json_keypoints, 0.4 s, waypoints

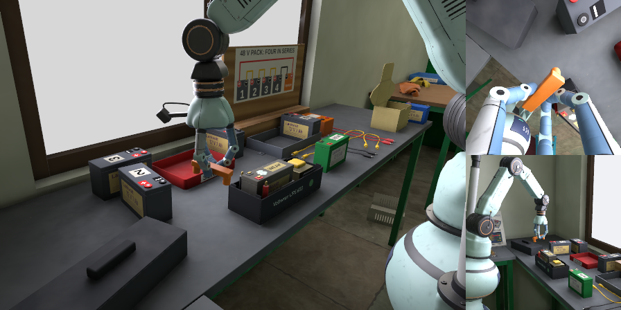R 362 248 157, -7 -2 -100, 45 -89 -2, 14, tips 0 -20 145, 1 11 139, -8 10 142. Base. Camera -140 639 438, 69 -62 -37, -65 -76 4
{"arm": {"points": [371.0, 250.2, 276.8, 354.9, 263.0, 157.4, 369.9, 233.0, 156.9], "thumb": [0.0, -19.6, 145.1], "index": [1.3, 11.4, 138.8], "middle": [-8.2, 10.4, 141.6]}, "base": [0.0, 0.0, 0.000]}

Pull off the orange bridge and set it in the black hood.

{"arm": {"points": [380.9, 356.4, 272.0, 347.9, 366.1, 154.2, 382.8, 328.3, 152.5], "thumb": [0.0, 19.4, 116.9], "index": [-22.6, -12.7, 112.5], "middle": [23.3, -12.2, 109.0]}, "base": [-0.2, 0.2, 0.000]}
